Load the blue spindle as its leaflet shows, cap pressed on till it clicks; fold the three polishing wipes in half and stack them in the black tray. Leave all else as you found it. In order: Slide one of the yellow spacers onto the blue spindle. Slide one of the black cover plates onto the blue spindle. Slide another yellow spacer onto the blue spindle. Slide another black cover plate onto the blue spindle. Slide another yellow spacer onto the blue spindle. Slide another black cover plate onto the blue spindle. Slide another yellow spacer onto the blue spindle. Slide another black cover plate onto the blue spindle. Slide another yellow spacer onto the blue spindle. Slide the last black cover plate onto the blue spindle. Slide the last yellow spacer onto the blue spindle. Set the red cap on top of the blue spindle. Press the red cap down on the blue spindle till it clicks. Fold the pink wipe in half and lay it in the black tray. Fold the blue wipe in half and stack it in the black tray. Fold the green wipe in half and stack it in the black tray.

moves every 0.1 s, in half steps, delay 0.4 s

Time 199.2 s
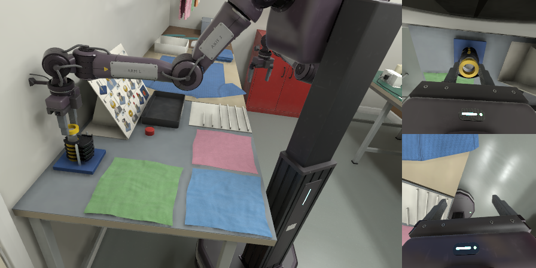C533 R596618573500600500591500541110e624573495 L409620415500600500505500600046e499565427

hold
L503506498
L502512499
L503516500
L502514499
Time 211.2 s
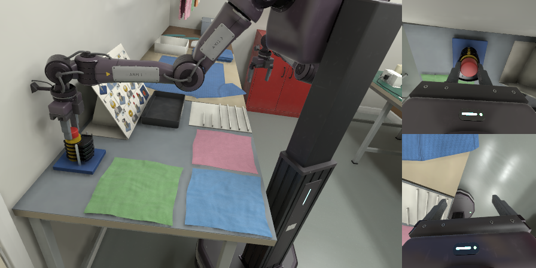C533 R596618573500600500591500541110e624573495 L410625415500600500505500600045e500566428

L503480498
L502476499
L502476499
L502482499
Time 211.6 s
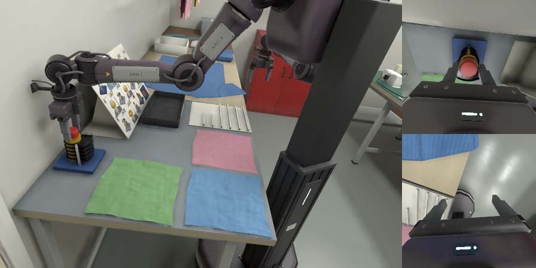C533 R596618573500600500591500541110e624573495 L410624416500600500505500600050e500566428

L502488499
L502492499
hold
hold
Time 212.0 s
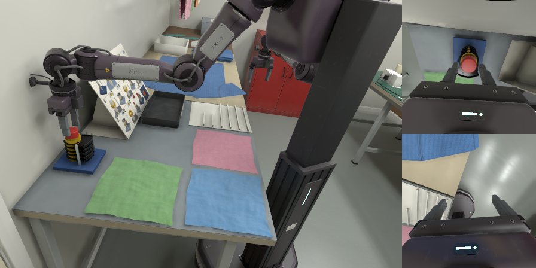C533 R596618573500600500591500541110e624573495 L410620415500600500505500600050e500566427

L502498499500500500460
L502498499500500500460
L503498500500500500460
L504498499500500500460
L503498498501500502468
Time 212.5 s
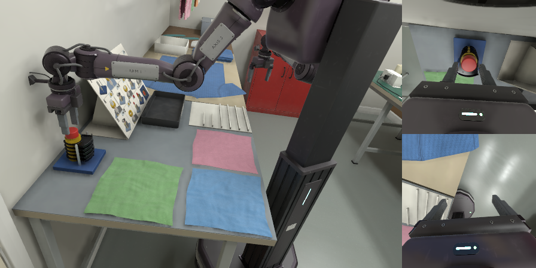C533 R596618573500600500591500541110e624573495 L410619415500600500505500600050e499565427

hold
L503498500500500500500
hold
hold
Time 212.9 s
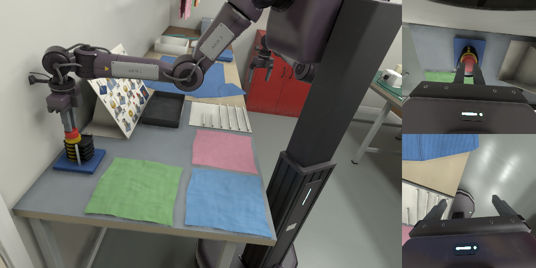C533 R596618573500600500591500541110e624573495 L410619415500600500505500600011e499565427

hold
L503502498
L503506498
L503506500
L503506500
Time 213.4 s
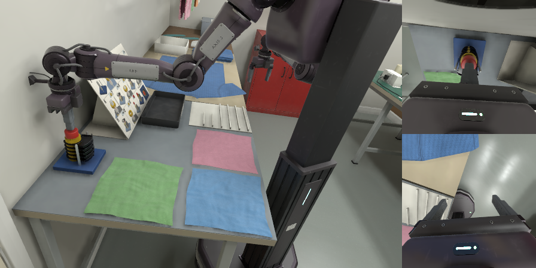C533 R596618573500600500591500541110e624573495 L410619415500600500505500600000e499565427

L503510500
L502514499
L502518499
L503522500
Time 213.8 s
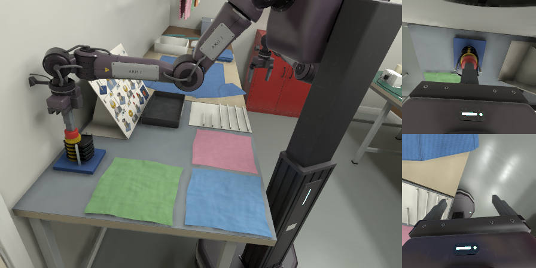C533 R596618573500600500591500541110e624573495 L410620415500600500505500600000e499565427

L503526500
L503530500
L503532500
L502534499
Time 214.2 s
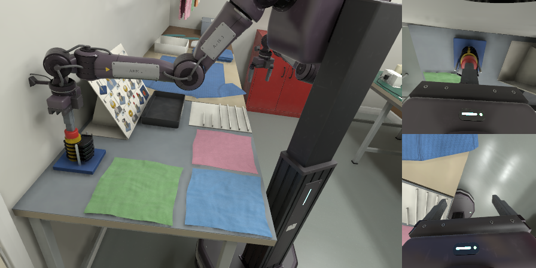C533 R597618573500600500591500541110e624573495 L410620415499600500505500600000e499565427

L502536499
hold
hold
L503538500
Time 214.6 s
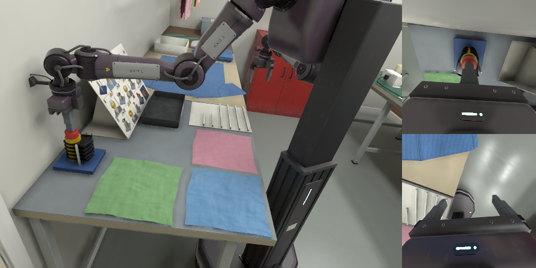C533 R597618573500600500591500541110e624573495 L410620415499600500505500600000e499565427

L503542500
L503544500
L503546500
L503548500
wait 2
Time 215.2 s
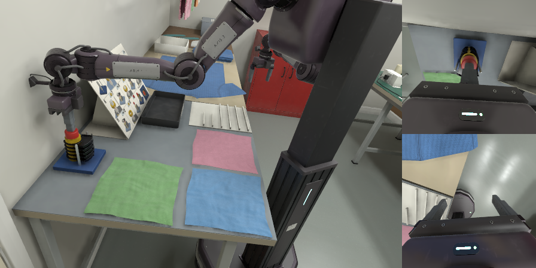C533 R597618573500600500591500541110e624573495 L410620415499600500505500600000e498565427

L501542502500500497500
L501538502
hold
L500536500
hold
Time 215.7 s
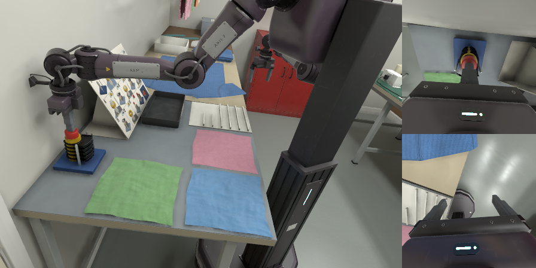C533 R597618573500600500591500541110e624573495 L410620415499600500505500600000e498564427

hold
L501530502
L503522500
L503512500
L503500500
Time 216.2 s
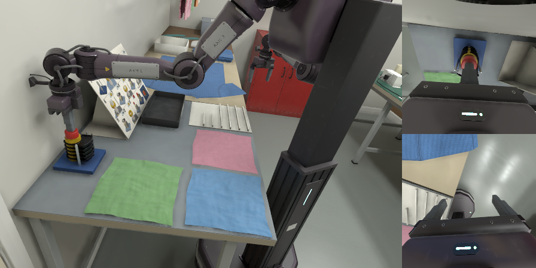C533 R597618573500600500591500541110e624573495 L410620415500600500505500600000e498564427

L503494500
L502488499501500502540
L504486499501500502540
L506492498501500502540
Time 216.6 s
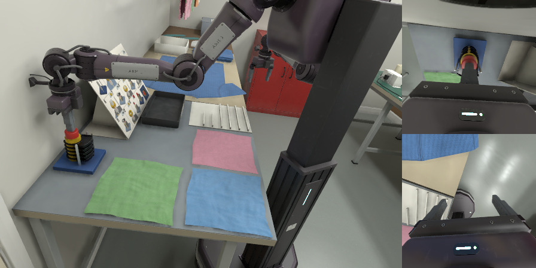C533 R596618573500600500591500541110e624573495 L410620415501600500505500600000e499565427

L504498499500500500540
L502500499500500500535
hold
hold
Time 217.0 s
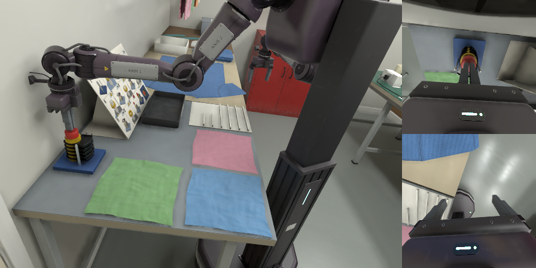C533 R596618573500600500591500541110e624573495 L410618416500600500505500600010e499565427

hold
hold
L504498499
hold
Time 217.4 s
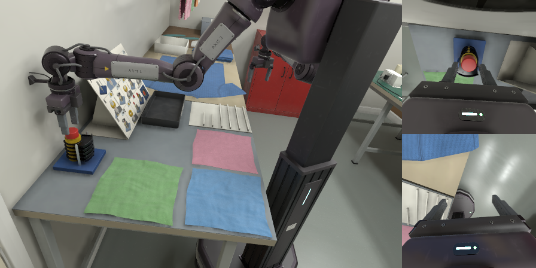C533 R596618573500600500591500541110e624573495 L410619415500600500505500600052e499565427

hold
L502506499
L502512499
L504516499
L504518499
L503518500
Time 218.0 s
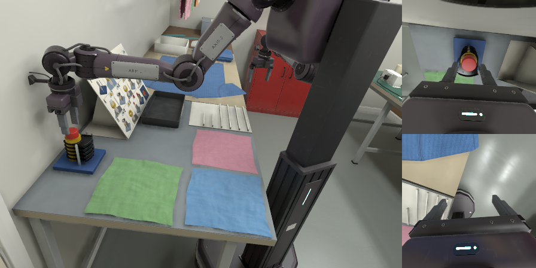C533 R596618573500600500591500541110e624573495 L410619415500600500505500600052e499565427

L502512499
L502504499
hold
hold
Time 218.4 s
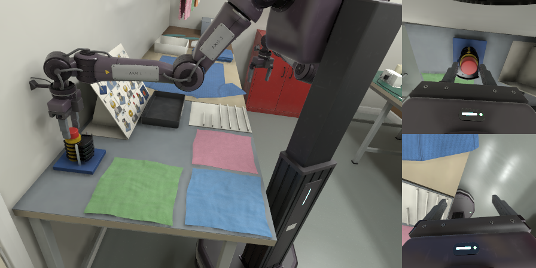C533 R596618573500600500591500541110e624573495 L410623415500600500505500600052e499565428

L504498499500500500497
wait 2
L502498499
L502498499500500500497
hold
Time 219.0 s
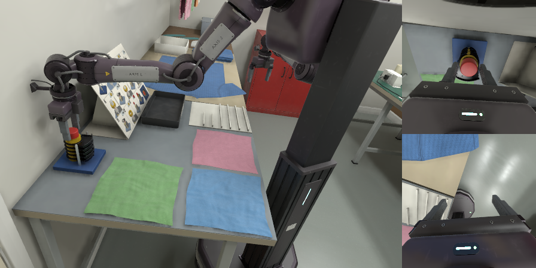C533 R596618573500600500591500541110e624573495 L410624415500600500505500600052e499565428

L503498500500500500497
hold
L502498499500500500497
hold
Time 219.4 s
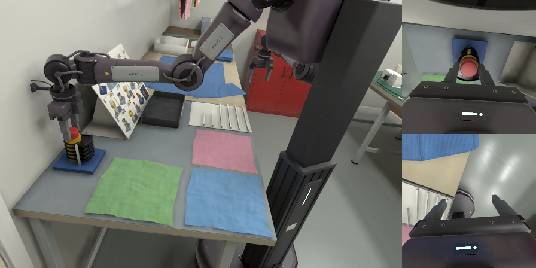C533 R596618573500600500591500541110e624573495 L410624415500600500505500600046e499565428

L503498498500500503497
hold
L504498499500500500500
hold
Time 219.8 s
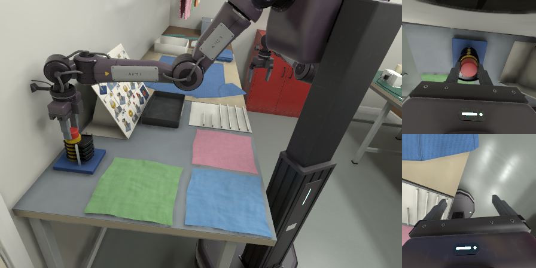C533 R596618573500600500591500541110e624573495 L410624415501600500505500600040e499565428

hold
L504494499
L504492499
L504490499
L503488500
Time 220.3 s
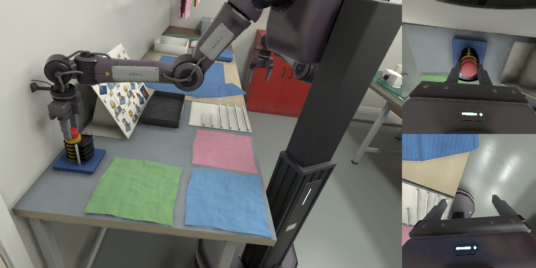C533 R596618573500600500591500541110e624573495 L410624415500600500505500600039e499565428

L503486500500500500496
L502486499500500500509
L502488499
hold
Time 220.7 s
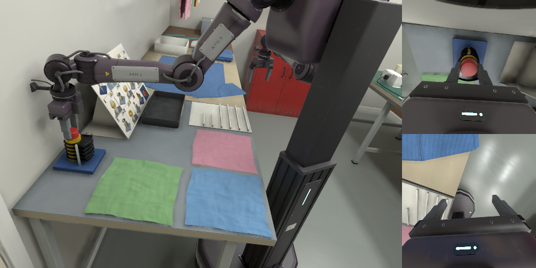C533 R596618573500600500591500541110e624573495 L410624415500600500505500600039e500566428

hold
hold
hold
hold
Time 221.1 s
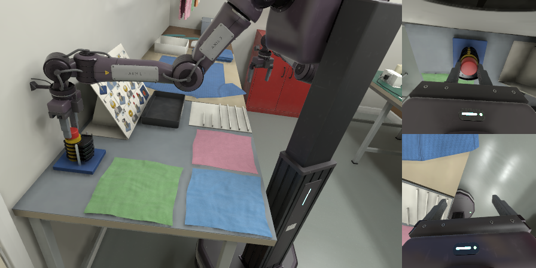C533 R596618573500600500591500541110e624573495 L410623415501600500505500600039e499565427

L504498499500500500517
hold
hold
hold
hold
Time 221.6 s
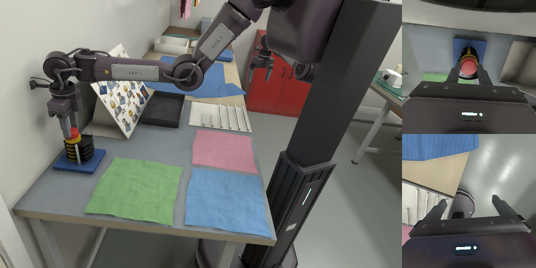C533 R596618573500600500591500541110e624573495 L410622415500600500505500600039e499565427

hold
L517498500501502502500
L536500501501506504500
L554502503499510506500
L566504509502516506500
L570510521501524504500
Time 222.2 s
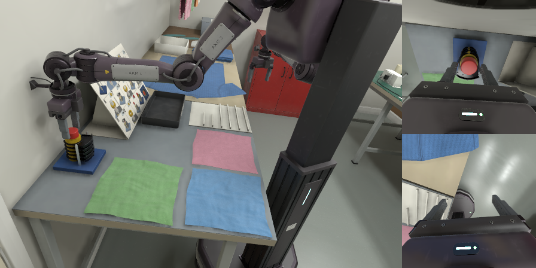C533 R596618573500600500591500541110e624573495 L410622415500600500505500600056e499565427

L566514534500532503500
L556518543500536500500
L547520548500536497500
L541518547499536496500
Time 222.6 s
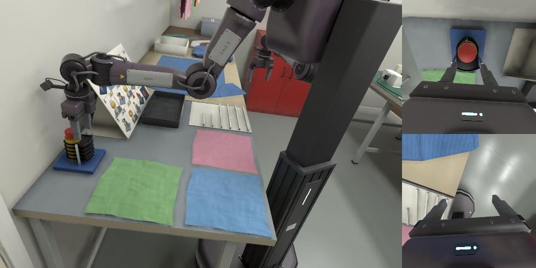C533 R596618573500600500591500541110e624573495 L420623417497600501513500599056e512572429

L542518548498538497500
L542516548499538498500
L543514550500536497500
L543512553499536498500
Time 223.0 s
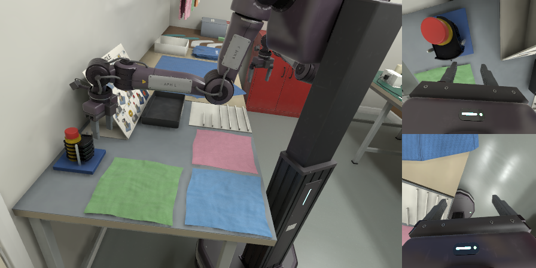C533 R596618573500600500591500541110e624573495 L433627426496600501538500592056e525576431

L543512556500538500500
L542510558500538500500
L539508561499536498488
L540506562499536498500
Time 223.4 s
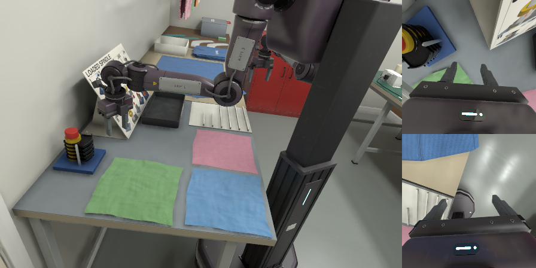C533 R596618573500600500591500541110e624573495 L442631437499600501563500578056e533577432

L540504562500536500500
L541504564502536499500
L540504565502538499500
L538502566500538500500
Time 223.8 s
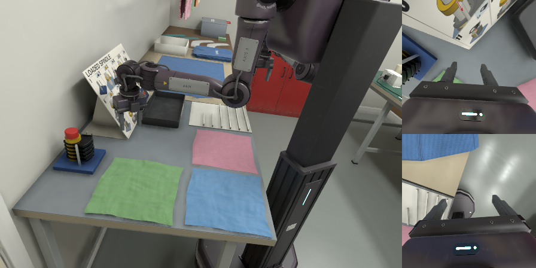C533 R596618573500600500591500541110e624573495 L450634450500600500583500556056e539577432

L540502565500536500500
L542500566501536502500
L546500563501536502500
L549500561502536499500
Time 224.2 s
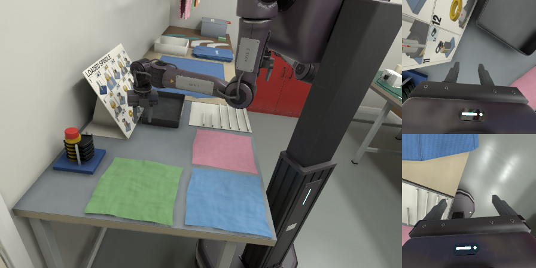C533 R596618573500600500591500541110e624573495 L459635465500600500595500530044e543577431

L551498557502538499500
L555498556500538500500
L557498552500536500500
L562498549502536499500
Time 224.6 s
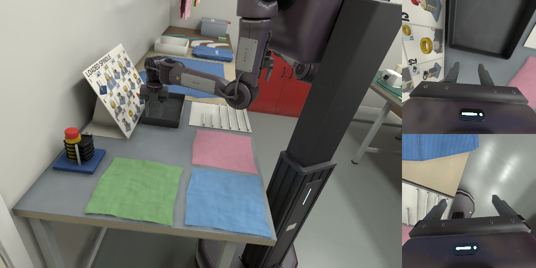C533 R596618573500600500591500541110e624573494 L468636480499600500600501502044e544577429

L566498546502538499500
L569496544500536500500
L572494542500536500500
L577494538500538500500
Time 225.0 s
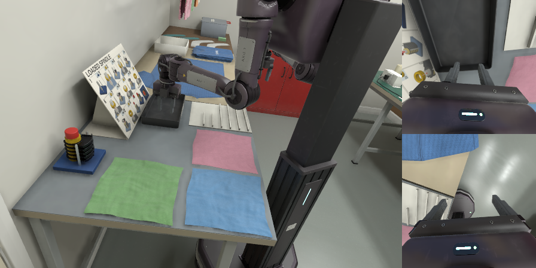C533 R596618573500600500591500541110e624573494 L480636492500600500596500474044e544577428

L580496536500538500500
L582496535502536499500
L583494534502536499500
L582494532500536500500
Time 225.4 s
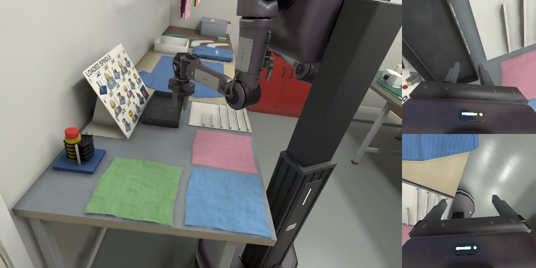C533 R596618573500600500591500541110e624573494 L495635503500600500585500447044e544577427

L577494531500534500500
L567496528502530499500
L556496523502526499500
L544496517500520500500
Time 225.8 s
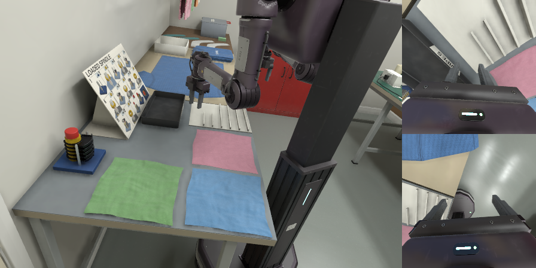C533 R596618573500600500591500541110e624573494 L513634511500600500566500425044e543577426

L531498512499514498500
L515498504
L504498499
hold
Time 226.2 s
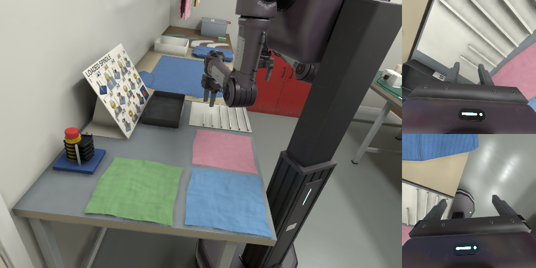C533 R596618573500600500591500541110e624573494 L528633517500600500547501412044e541577428

hold
hold
hold
hold
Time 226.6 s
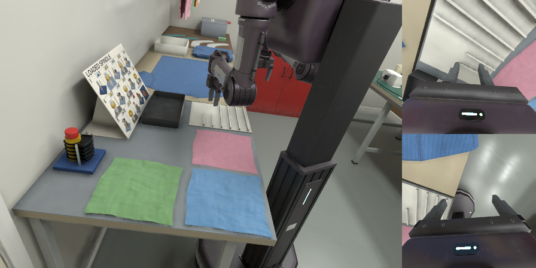C533 R596618573500600500591500541110e624573494 L532633519500600500541500409044e542577430

hold
R499498498500498500500 L499500496
R494498505504490502500
R485496513510476503500 L499498498
R478496518511464502500
R478500511511456502500e524502512
R480506502510450500500e530506503
R481512491508444497500e529506499
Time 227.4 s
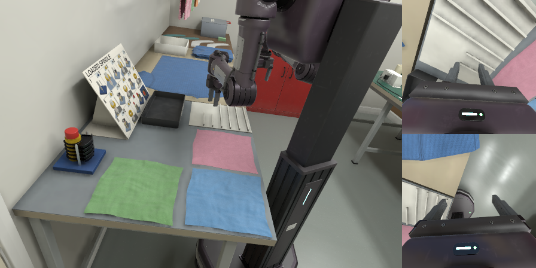C533 R595618574499600501590500544110e624573495 L532633519500600500541500409044e542577430

R486518473504444495500e523508488
R488524457500448493500e521510475
R490526445499448491500e522510469
R489526441497446492500e520508466
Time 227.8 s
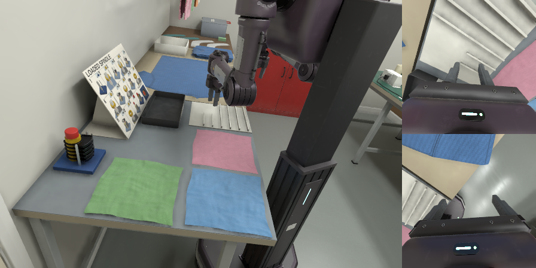C533 R591619577497600508571496571110e629573497 L532633519500600500541500409044e542577430

R488526439495446494500e519506464
R488524439495446496500e519506464
R490520438495448496500e517504466
R489518441495450496500e517504468
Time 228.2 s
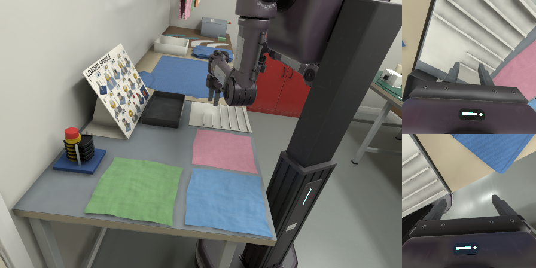C533 R588624568499600508536493593110e634576491 L532633519500600500541500409044e542577430

R490516445496456498500e515502472
R491512450496462501500e511500475
R492508459496468501500e509500479
R497506468497476500500
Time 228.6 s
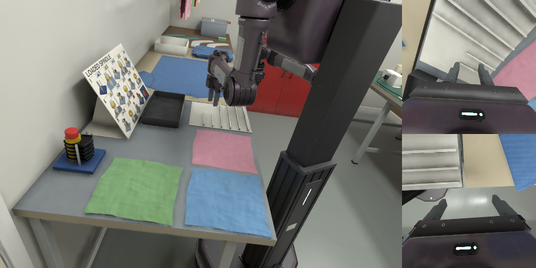C533 R585629555500600504495496600110e638577483 L532633519500600500541500409044e542577430

R498504477498486501500
R499502488498494501500
R499500496500498500500
hold
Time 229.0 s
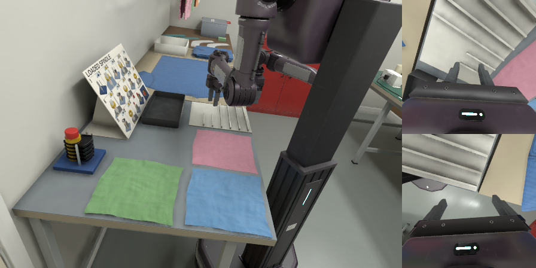C533 R583633544500600501465499594110e642577476 L532633519500600500541500409044e542577430

hold
hold
hold
hold
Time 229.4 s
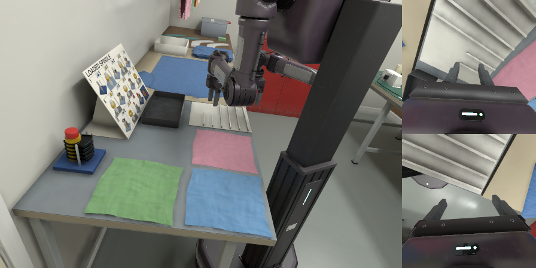C533 R583633542500600500459500591110e642577475 L532633519500600500541500409044e542577430

R499500498
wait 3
B500500502
B498498507
B496496516
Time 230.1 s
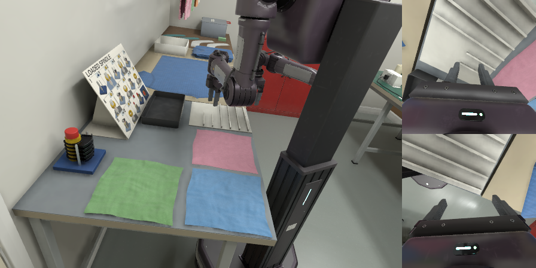C533 R582633542500600500459500591110e642577475 L532633519500600500541500409044e542577430

B495494525
B493492534
B491490542
B489488550
B488486556
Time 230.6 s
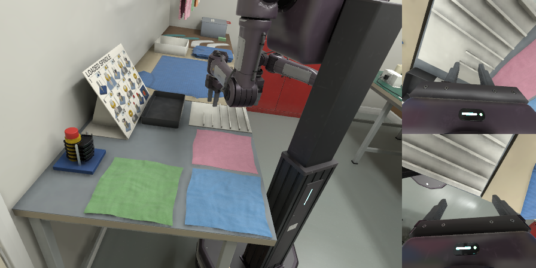C533 R581633541500600500457500590110e642577476 L531633517500600500543500410044e543577429

B487485562
B487484567
B486483572
B485481575
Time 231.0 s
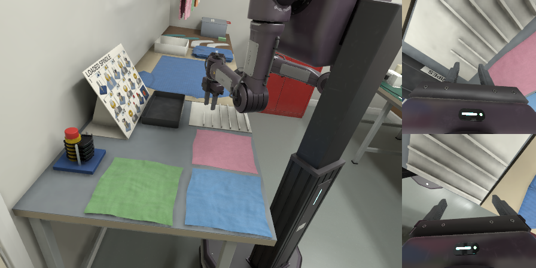C533 R573633536500600500446500584110e643577479 L527633506500600500555500416044e550577420

B484481577
B484481579
B484480580
B484480579
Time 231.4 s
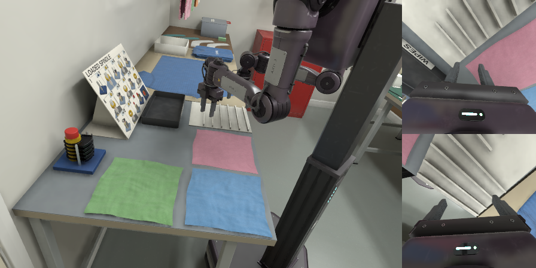C533 R563633527500600500430500571110e643577486 L524633488500600500571500429044e564577409

B485481577
B485482574
B486483572
B487484567
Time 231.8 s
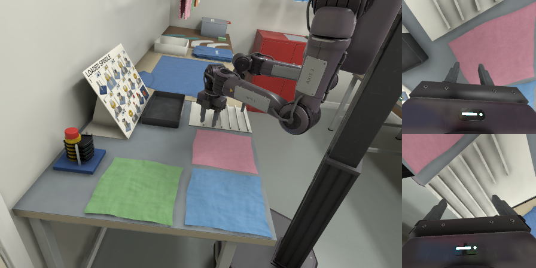C533 R554633513500600500414500552110e641577493 L525633466500600500586500448044e583577399

B487485561
B488487554
B490488548
B492490541
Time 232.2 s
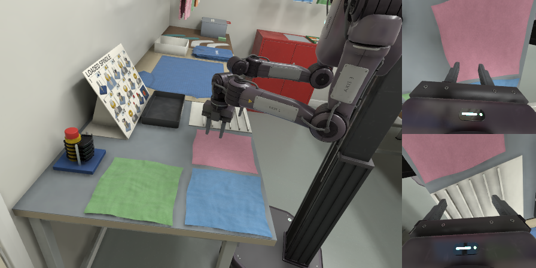C533 R548633499500600500405500531110e637577499 L531633446500600500595500470044e603577394

R500500500 B493492533
B495495524
B497497515
hold
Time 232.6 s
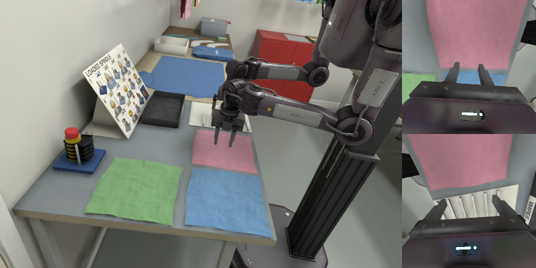C533 R546633487500600500401500514110e634577503 L539633433500600500599500487044e619577394

hold
hold
hold
hold
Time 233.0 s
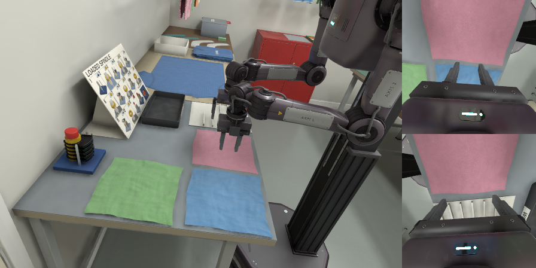C533 R545633482500600500400500506110e632577504 L542633427500600500600500495044e625577395

E499500
E484498
E455495
E424492
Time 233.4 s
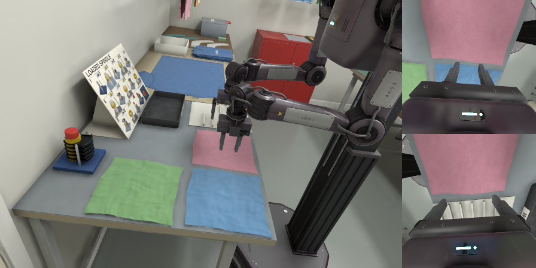C533 R545633482500600500400500506110e632577504 L542633427500600500600500495044e625577394

E405491
E405491
E427493
hold
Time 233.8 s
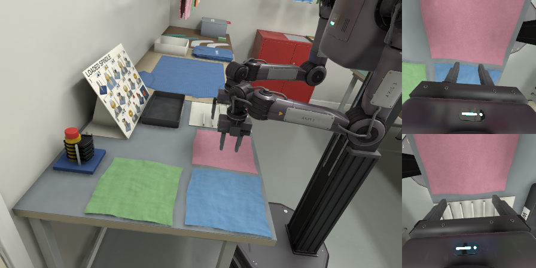C533 R545633482500600500400500506110e632577504 L543633427500600500600500495044e626577394

hold
hold
hold
hold
